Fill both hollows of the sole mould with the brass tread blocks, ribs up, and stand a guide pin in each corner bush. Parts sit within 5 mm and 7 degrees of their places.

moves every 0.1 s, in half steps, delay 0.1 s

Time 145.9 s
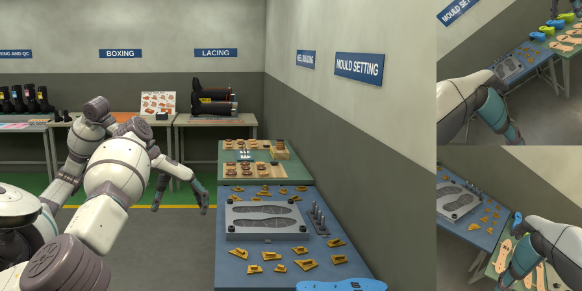C515 R470612500500600500600500497119t521486652i530630654m506630655e432596392 L407614607500600500400500504119t521514652i530370654m506370654e326648650

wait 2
B502503500
B504506500
B506508500
B508510500
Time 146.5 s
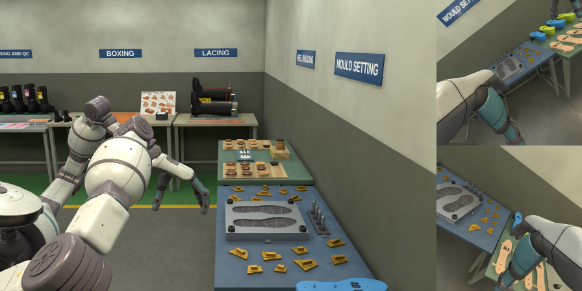C515 R471612502500600500600500497119t521486652i530630654m506630655e434596394 L409614609500600500400500503119t521514652i530370654m506370654e327648652

B510513500
B511516500
B513519501
B514521501
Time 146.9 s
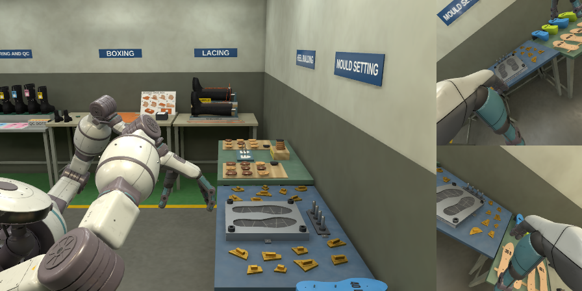C515 R476612508500600500600500497119t521486652i530630654m506630655e439596401 L413614615500600500400500503119t521514652i530370654m506370654e332648658

B516523501
B518525500
B520527500
B521529500
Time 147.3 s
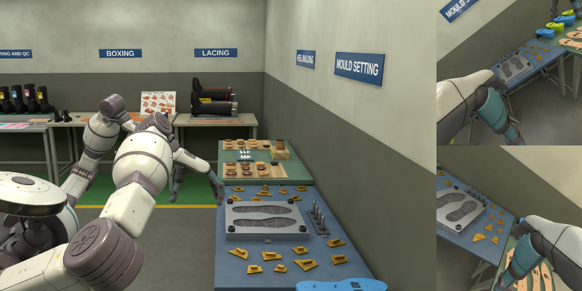C515 R484612519501600500600500497119t521486652i530630654m506630655e446596411 L421614626500600500400500503119t521514652i530370654m506370654e340648669

B522531501
B523533501
B524535501
B525536501
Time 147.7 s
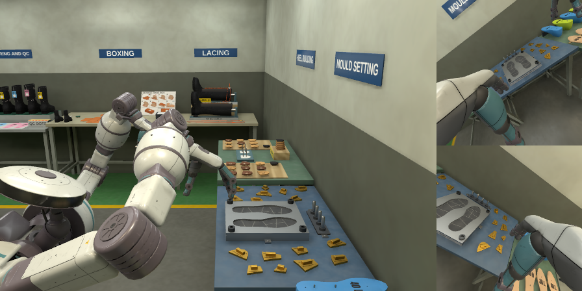C515 R494612533500600500600500497119t521486652i530630654m506630655e457596425 L431614640500600500400500503119t521514652i530370654m506370654e349648682

B527537501
B528538500
B528539500
B528540501
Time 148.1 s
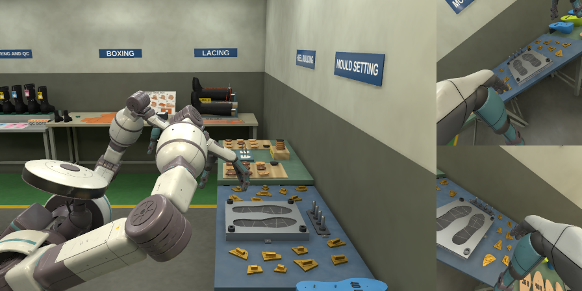C515 R506612549500600500600500497119t521486652i530630654m506630655e469596441 L443614655500600500400500503119t521514652i530370654m506370654e361648698

B528541501
B529541501
B529541501
B529541501
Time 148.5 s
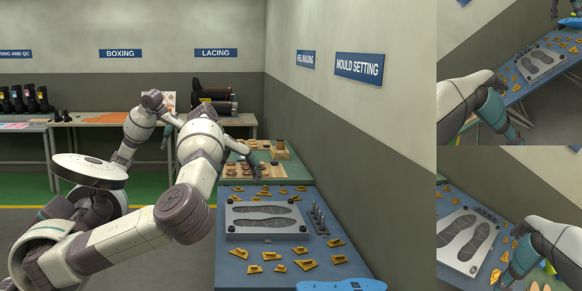C515 R519612567500600500600500498119t521486652i530630654m506630655e482596458 L455614673500600500400500503119t521514652i530370654m506370654e373648715

B529541500
B529541501
B529540501
B528539501
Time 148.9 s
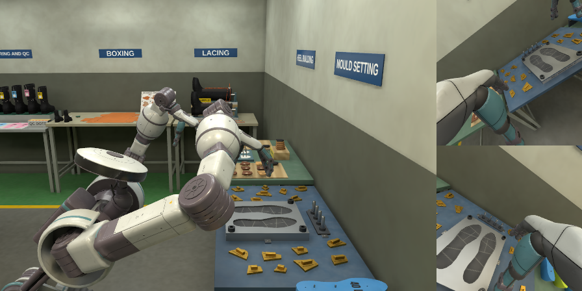C515 R531612584500600500600500498119t521486652i530630654m506630655e495596476 L467614690500600500400500502119t521514652i530370654m506370654e386648732

B527539500
B527538501
B526537501
B525535501
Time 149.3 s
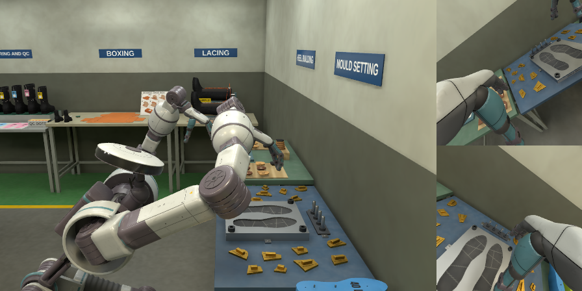C515 R543612600500600500600500498119t521486652i530630654m506630655e507596492 L479614706500600500400500502119t521514652i530370654m506370654e397648748

B524534500
B523532500
B522530501
B520528501
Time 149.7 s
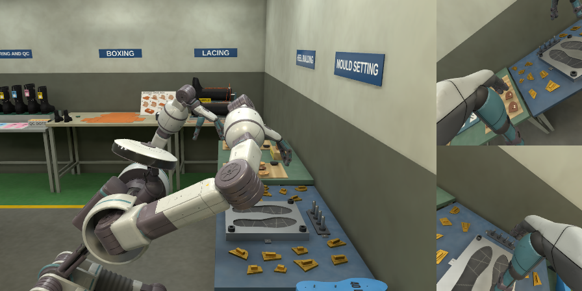C515 R553612614500600500600500498119t521486652i530630654m506630655e517596506 L489614720499600500400499502119t521514652i530370654m506370654e407648762

B518526501
B517524500
B516522500
B514520500
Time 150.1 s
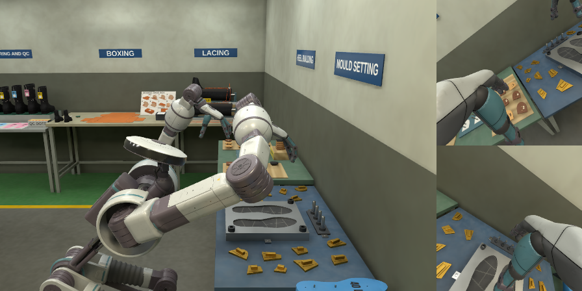C515 R561612625500600500600500498119t521486652i530630654m506630655e525596516 L496614731500600500400500502119t521514652i530370654m506370654e414648772

B512517501
B510515501
B509512500
B507510500
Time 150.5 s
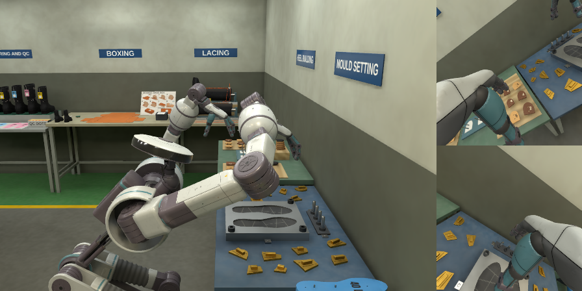C515 R565612631500600500600500499119t521486652i530630654m506630655e530596523 L501614737500600500400500502119t521514652i530370654m506370654e419648779

B505507500
B503504500
hold
hold
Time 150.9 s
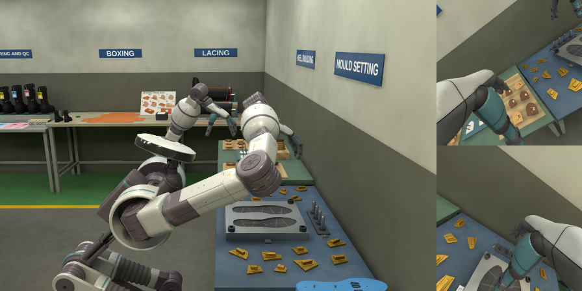C515 R567612633500600500600500499119t521486652i530630654m506630655e531596525 L502614739499600500400499502119t521514652i530370654m506370654e420648781

hold
hold
hold
hold
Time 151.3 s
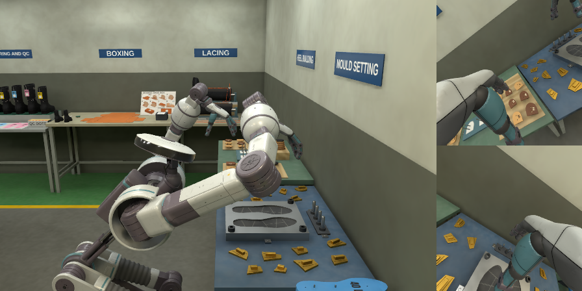C515 R567612633500600500600500499119t521486652i530630654m506630655e531596525 L502614739500600500400500502119t521514652i530370654m506370654e420648781

R500494500 L500496500
R498488501e498492501 L498488501e507494502
R498480501e498484501 L497480499e509486501
R497474499e496478501 L497474499e504478501
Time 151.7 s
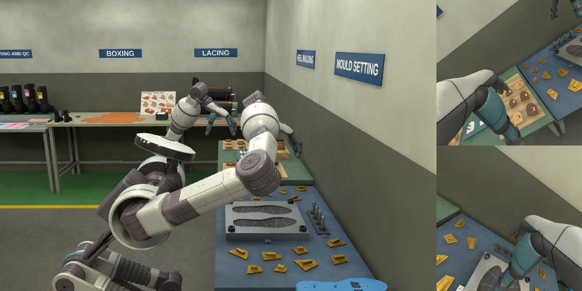C515 R567610633500600500600500499119t521486652i530630654m506630655e531595525 L502612739500600500400500502119t521514652i530370654m506370654e422647781

R497468499e494472500 L497470499e501472502
R497464499e490464501 L498464501500500500500e500466500
R498456501e488458502 L498456501e504460501
R498452501499500498500e491458503 L498452501e509458501
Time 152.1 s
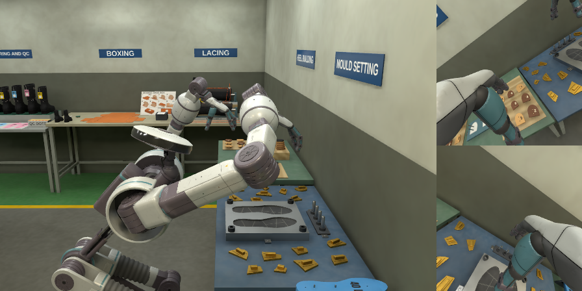C515 R566602633500600500600500499119t521486652i530630654m506630655e529587525 L502604739500600500400500502119t521514652i530370654m506370654e422640781

R500448500e488454502 L500448500e506452500
R500454500e487456500 L500454500e498454501
R500464500e491464499 L500464500e494462500
R500464500e491462499 L500462500e496462501
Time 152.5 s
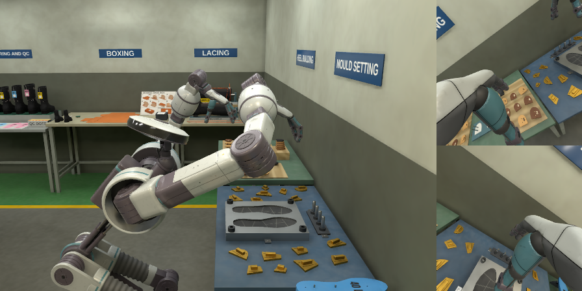C515 R566592633501600500600499499119t521486652i530630654m506630655e527578526 L501594739500600500400500502119t521514652i530370654m506370654e423630781

R502460499e489458500 L500460500e494458500
R500460500e489460500 L499462498e494458500
R498464501e492464501 L499464498e496464499
R500464500e492464501 L502464499e498464501
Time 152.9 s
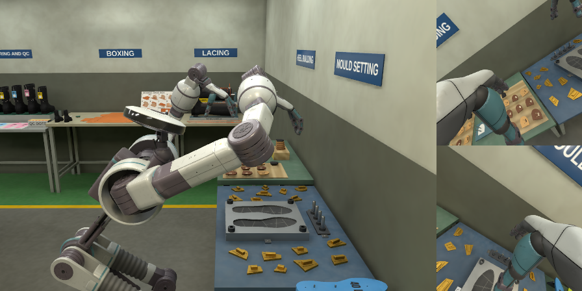C515 R566583633501600500600499499119t521486652i530630654m506630655e524570526 L501586739500600500400500502119t521514652i530370654m506370654e422622781

R502464499e491464499 L503464501e498464501
R502466499e493466498 L500466500e496466499
R500462500e494462500 L500462500e496462499
R500456500e492458501 L500456500e496456499
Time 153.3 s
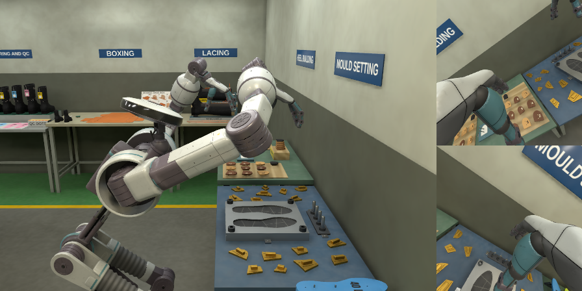C515 R566576633501600500600499499119t521486652i530630654m506630655e523562526 L502578739500600500400500502119t521514652i530370654m506370654e422614781

R500458500e492458501 L500456500e496456499
R500458500e492458501 L500456500e498458501
R500458500e492458501 L500458500e498458501
R502458499e492458501 L500460500e498460501
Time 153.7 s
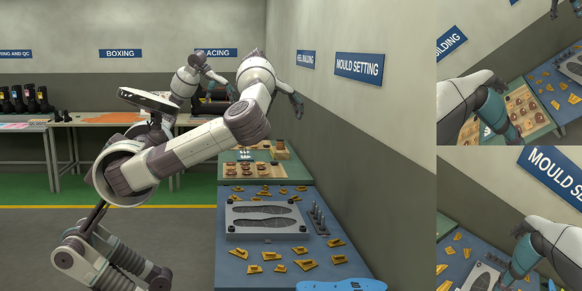C515 R566566633501600500600499499119t521486652i530630654m506630655e521553527 L502569739500600500400500502119t521514652i530370654m506370654e421604781

R502460499e494460500 L500460500e498460501
R500456500e492458501 L500456500e498456501
R500456500e492458501 L500456500e498456501
R500458500e494460500 L500458500e498460501
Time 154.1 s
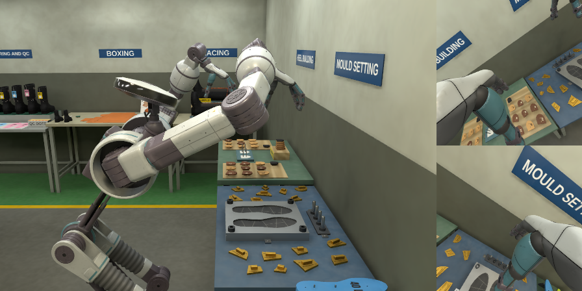C515 R566557633501600500600499499119t521486652i530630654m506630655e519544527 L502560739500600500400500502119t521514652i530370654m506370654e421595781

R500460500e494458500 L500458500e498458501
R500458500e492456501 L500456500e496456499
R500456500e492458501 L500458500e498458501
R500456500e492460501 L500460500e498460501
